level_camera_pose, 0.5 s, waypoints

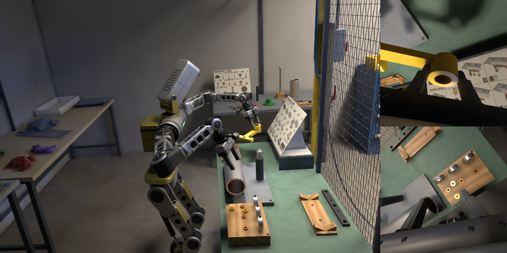R 140 677 1282, 40 91 -5, -43 14 -89, 68. L 364 762 1915, 31 91 -26, 67 -2 74, 54. Base. Camera 1775, -3 35 94, 100 10 0
R535669570540591495457514411068 L591690729531591474567498574054 B500500500

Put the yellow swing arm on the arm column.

L585677690510591461596500526041
